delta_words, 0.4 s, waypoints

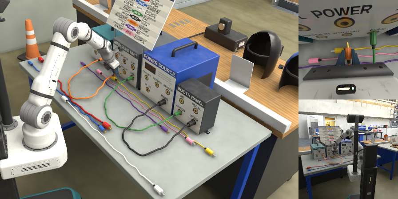R -118 1094 1758, 31 92 26, 65 0 -76, 18. Base. Camera 1162, 4 59 81, 100 -7 0

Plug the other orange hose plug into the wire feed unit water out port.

R right 16 up 2 away 13 tipaway 0 close 18 B500500500
